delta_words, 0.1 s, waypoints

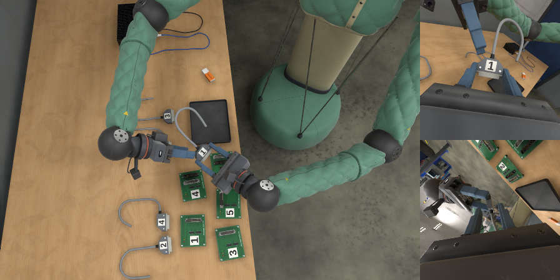R -72 899 319, 83 55 7, -50 69 53, 36. L -17 924 320, -73 24 64, 62 -14 77, 54. Camera 1099, -1 93 37, 100 1 0

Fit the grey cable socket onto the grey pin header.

R right 19 down 8 away 7 tipnear 1 tipleft 1 L right 1 near 1 tipaway 0 close 14
